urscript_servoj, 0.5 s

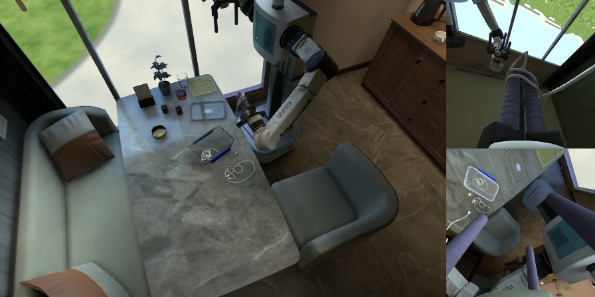R joints 146 17 81 88 99 124 -152, 427 37 1438, 0 0 -100, 0 -100 0, 116. L joints 139 55 4 73 104 -144 -22, 567 411 1331, -7 -97 23, 81 -19 -56, 10. Torso joints 836. Camera 1035 1133 2218, -25 -49 -84, -86 51 -5
servoj([2.5400, 0.2963, 1.4052, 1.5350, 1.7307, 2.1681, -2.6569]) # right
rq_move(0) # right
servoj([2.4276, 0.9519, 0.0747, 1.2698, 1.8068, -2.5159, -0.3822]) # left
rq_move(232) # left
set_torso([0.836])

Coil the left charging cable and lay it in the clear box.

servoj([2.5417, 0.2970, 1.4056, 1.5344, 1.7312, 2.1704, -2.6584]) # right
servoj([2.3431, 0.9221, 0.1684, 1.1395, 1.9282, -2.7470, -1.1130]) # left
rq_move(240) # left
set_torso([0.835])
